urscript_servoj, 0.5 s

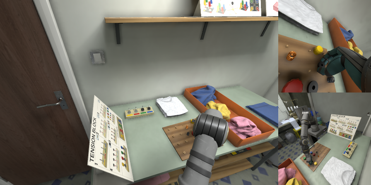R joints 46 44 -8 84 42 20 -48, 445 -422 824, 0 0 -100, 80 -60 0, 19, tips 13 23 104, 20 54 105, 5 54 105. Torso joints 490. Base. Camera 25 134 1481, 80 -22 -56, -27 -96 0
servoj([0.7942, 0.7695, -0.1452, 1.4684, 0.7330, 0.3520, -0.8436])
rq_move(196)
set_thumb([0.013, 0.023, 0.104])
set_index([0.020, 0.054, 0.105])
set_middle([0.005, 0.054, 0.105])
set_torso([0.490])
set_base([0.000, 0.000, 0.0000])

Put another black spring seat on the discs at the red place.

servoj([0.6823, 0.6232, -0.2507, 1.4648, 0.6305, 0.5057, -0.7110])
rq_move(242)
set_thumb([0.014, 0.033, 0.102])
set_index([0.019, 0.050, 0.104])
set_middle([0.005, 0.049, 0.103])
